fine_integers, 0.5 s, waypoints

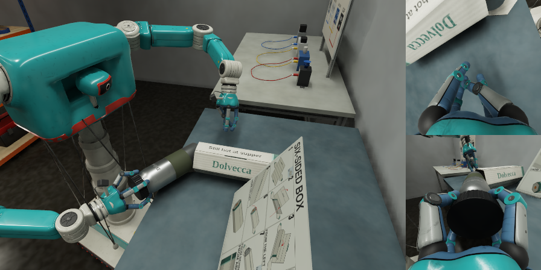R 420 -134 854, 29 96 -1, 66 -20 -72, 66, tips 0 -39 122, 41 0 122, 0 41 122, -37 0 122. L 531 228 889, 16 -44 -88, -86 -51 10, 0, tips 0 -21 112, 18 0 131, 0 -24 130, -18 0 131. Base. Camera 854 -472 1430, -42 68 -60, 86 51 -2
41961,-13414,85395,-15910,-3874,-8222,6628,0,-3865,12206,4137,0,12196,0,4102,12178,-3705,0,12214,53117,22826,88918,24252,-13442,5219,0,0,-2114,11180,1799,0,13068,0,-2433,13008,-1796,0,13074,0,0,0

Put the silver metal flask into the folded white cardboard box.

39643,-22874,86896,-15810,-3855,-8252,5180,0,-1326,11423,530,-200,10828,100,403,10877,-305,-300,10901,52158,16078,94017,24708,-15475,3581,0,0,-2324,10982,1799,0,13021,0,-2095,13049,-1857,0,13092,2,-1,-1
